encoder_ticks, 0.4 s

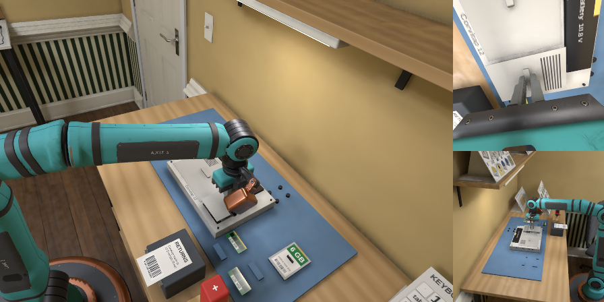R joints 32 1 97 0 82 73, 577 -323 80, 0 0 -100, 96 -27 0, 11. Base. Camera 134 -617 743, 60 44 -67, 65 -75 8
2412,2060,3146,2046,2984,2883,11,0,0,2048

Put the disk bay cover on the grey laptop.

2403,2062,3159,2018,2976,2897,0,0,0,2048
